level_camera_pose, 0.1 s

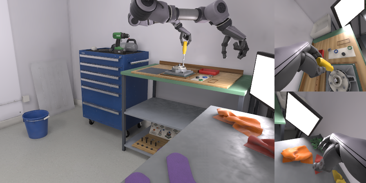R 443 123 1010, 0 100 0, 100 0 -2, 53, tips 15 13 124, 24 81 125, 5 81 126, -11 40 66, -27 38 59. L 388 130 1786, 1 100 6, -99 0 10, 18, tips 15 -28 124, 22 -63 126, 5 -59 125, -12 -43 56, -28 -40 51. Base. Camera 1243, 0 29 96, 100 -1 0
R611531503500600500600500498053t500500500i500500500m500500500r500500500l500500500 L597532696501600506401500510018t500500500i500500500m500500500r500500500l500500500 B500500500

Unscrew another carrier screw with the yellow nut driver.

Rt501499500 L593532695504600503420501560004t504463483i498527488m500511495
